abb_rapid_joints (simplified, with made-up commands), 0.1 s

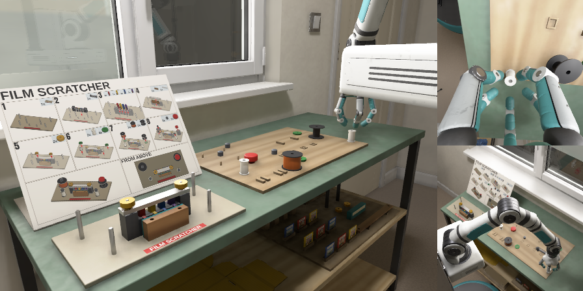R joints 24 47 101 0 32 5, 546 -219 840, 0 0 -100, 87 -50 -1, 48, tips 0 -32 147, 30 -10 146, 19 26 147, -19 26 147, -31 -10 147. Torso joints 734. Base. Camera -280 626 1103, 88 -37 -29, -39 -92 -2
MoveAbsJ [24.4,46.9,100.9,0.3,32.4,5.2], v10, fine, tool0;
g_MoveTo 48.0;
Set_thumb [0.0,-31.9,146.7];
Set_index [30.0,-9.5,146.4];
Set_middle [19.0,26.0,147.0];
Set_ring [-19.1,25.5,147.0];
Set_little [-30.6,-10.0,146.7];
Set_torso [734.0];
Set_base [0.0,0.0,0.0];

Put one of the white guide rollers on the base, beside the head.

MoveAbsJ [24.5,48.1,100.4,0.2,31.2,5.2], v80, fine, tool0;
g_MoveTo 48.1;
Set_thumb [0.0,-32.0,146.7];
Set_index [29.4,-9.9,146.3];
Set_middle [19.1,26.0,146.9];
Set_ring [-19.2,25.5,146.9];
Set_little [-30.7,-9.9,146.7];
Set_base [-0.1,-0.2,0.0];
